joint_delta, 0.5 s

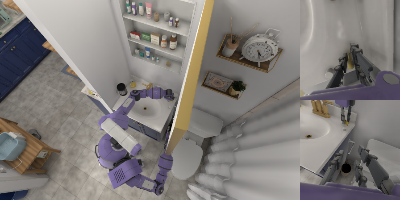R joints 42 37 -36 113 -132 47 -6, 539 77 924, 42 74 -53, 87 -50 -1, 42. L joints 58 60 -35 73 -121 83 149, 647 420 871, 12 14 -98, 74 65 18, 17. Torso joints 486. Camera 291 -248 2448, 8 42 -90, 95 -30 -6

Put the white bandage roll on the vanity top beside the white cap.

L500500500500500500500527
